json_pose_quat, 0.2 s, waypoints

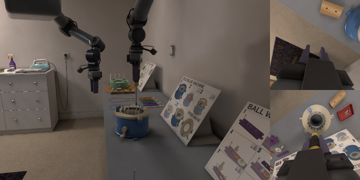R 437 -70 301, 0 1 -100, 63 77 0, 30. L 310 215 189, 0 0 -100, 0 -100 0, 36. Base. Camera -71 -932 473, 49 84 -23, 87 -50 1
{"right": {"position": [0.437, -0.070, 0.301], "rotation": [0.001, -0.337, -0.941, -0.003], "gripper": 0.030}, "left": {"position": [0.310, 0.215, 0.189], "rotation": [0.000, 1.000, -0.001, -0.001], "gripper": 0.036}, "base": [0.000, 0.000, 0.000]}

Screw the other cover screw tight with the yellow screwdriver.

{"right": {"position": [0.440, -0.056, 0.302], "rotation": [-0.002, -0.134, -0.991, -0.005], "gripper": 0.000}}
